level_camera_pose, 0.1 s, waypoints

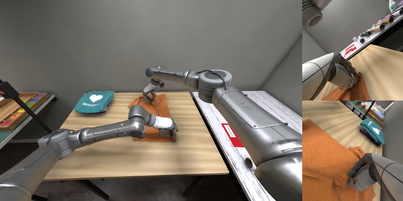R 5 528 613, 26 96 1, -96 26 -3, 0, tips 18 44 133, 25 60 135, 6 61 135, -11 57 131. L 107 532 329, 34 94 1, -94 34 -3, 0, tips 18 -46 133, 26 -60 135, 6 -58 134, -11 -55 132. Base. Camera 559, 0 65 76, 100 0 0
R501632403526596501404526497000t500500500i500500500m500500500r500500500 L527633332534594501406534497000t500500500i500500500m500500500r500500500 B500500500

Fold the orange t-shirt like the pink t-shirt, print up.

R502632403526597501403526497000t501513495i499493497m500497498 Lt501488495i498509497m500503499r500499500 B501500500
